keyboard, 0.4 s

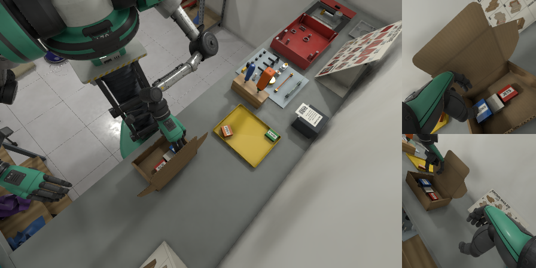R -428 651 81, 25 96 -8, 91 -27 -31, 53, tips 15 13 124, 21 81 125, 4 81 125, -12 81 122, -27 83 110. L -73 711 247, 3 100 -8, -66 8 75, 46, tips 15 -16 124, 23 -78 125, 6 -77 125, -10 -40 66, -22 -39 60. Base. Camera 1673, 5 92 38, 100 -6 0

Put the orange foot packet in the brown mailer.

L> d62 f1 w69 e5 j2
